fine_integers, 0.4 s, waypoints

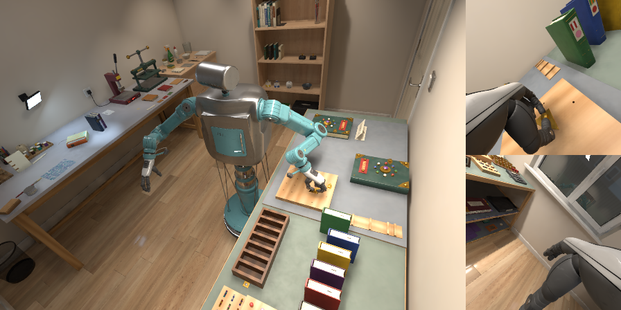R 465 -326 128, 0 0 -100, 100 0 0, 96, tips 15 -12 123, 21 106 124, 4 106 125. L 250 501 48, 1 4 -100, -11 -99 -4, 4, tips 18 -33 106, 19 -59 108, 6 -44 67. Base. Camera 1102 554 1014, -67 -38 -63, -37 92 -15
46453,-32575,12832,22203,22221,-3,9600,1501,-1200,12308,2122,10562,12426,403,10631,12533,25034,50072,4759,-30978,1707,-93,356,1799,-3280,10621,1874,-5906,10834,624,-4366,6659,0,0,0

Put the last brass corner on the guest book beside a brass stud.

46433,-32600,12850,22202,22220,-2,9600,1500,-1198,12308,2123,10560,12426,403,10630,12534,21354,54341,8314,-30238,7530,-105,81,1844,-3410,10533,1866,-5639,10666,622,-4367,6648,-8,9,3
